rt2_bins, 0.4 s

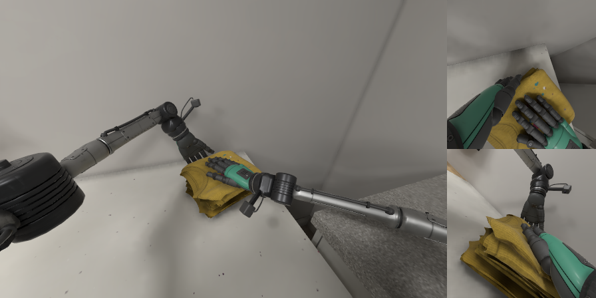R 587 -22 856, 35 33 -87, 65 59 49, 29, tips 56 104 74, 26 143 97, 4 153 102, -18 144 98, -40 121 88. L 632 18 922, -54 -68 -50, -65 -4 76, 30, tips 56 -104 74, 27 -144 97, 4 -154 99, -17 -145 98, -40 -123 84. Base. Head -2 22. Camera 173 -3 1271, 85 -3 -53, -3 -100 1

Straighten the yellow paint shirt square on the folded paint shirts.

0 127 128 127 128 128 128 177 128 128 128 128 128 128 128 128 128 128 128 128 128 128 128 128 128 128 128 128 128 177 128 128 128 128 128 128 128 128 128 128 128 128 128 128 128 128 128 128 128 128
